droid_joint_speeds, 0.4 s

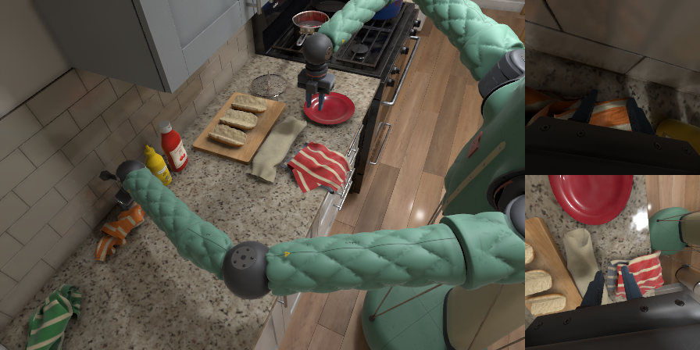R joints 109 58 -106 127 -83 83 -14, 613 -238 613, 0 0 -100, -99 14 0, 31. L joints 81 24 -88 51 74 -58 26, 1137 215 453, 45 -7 -89, -10 -99 2, 52. Torso joints 715. Base. Camera 411 681 1366, 27 -58 -76, -94 -33 -8

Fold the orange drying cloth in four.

[0.00, 0.00, 0.00, 0.00, 0.00, 0.00, 0.00, 0.72, -0.01, -0.01, 0.00, -0.02, 0.00, 0.01, -0.01, 0.53, 0.000, 0.000, 0.000, 0.000]
